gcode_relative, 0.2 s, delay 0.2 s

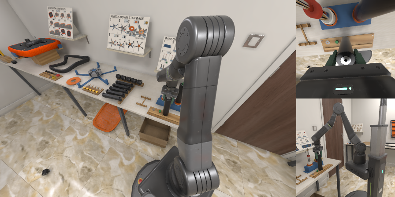R 362 354 168, 0 0 -100, 38 -93 0, 51. Base. Camera -114 62 744, 47 51 -72, 73 -68 0

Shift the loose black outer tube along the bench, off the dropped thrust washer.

G91 G1 X0.0 Y0.0 Z0.0 A0.0 B0.0 C0.0 S64.4
